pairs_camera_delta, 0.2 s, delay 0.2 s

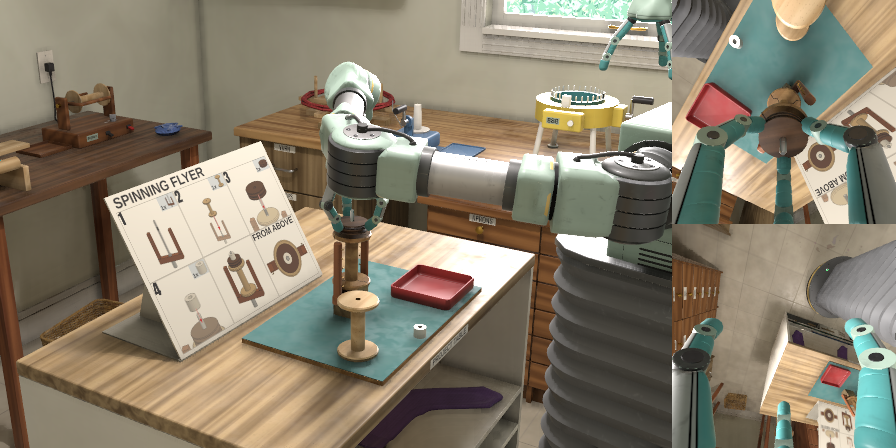R 620 -316 1746, 0 94 35, -67 27 -70, 142, tips 0 -82 147, 71 41 147, -71 41 147. L 28 -6 1563, 0 93 36, -77 23 -60, 47, tips 0 30 145, 27 -16 146, -28 -16 146. Base. Camera 745, 0 -93 -36

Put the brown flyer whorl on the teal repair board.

R: position x=+0 y=+0 z=+0 rotation rx=+0.0 ry=+0.0 rz=+0.1 | L: position x=+0 y=-3 z=-2 rotation rx=-0.4 ry=-50.0 rz=-19.5 grip=-15 thumb thumb_x=+0 thumb_y=-33 thumb_z=-17 index index_x=-41 index_y=+23 index_z=-29 middle middle_x=+41 middle_y=+24 middle_z=-29 | base forward=+0 left=+0 turn_left=+0.0
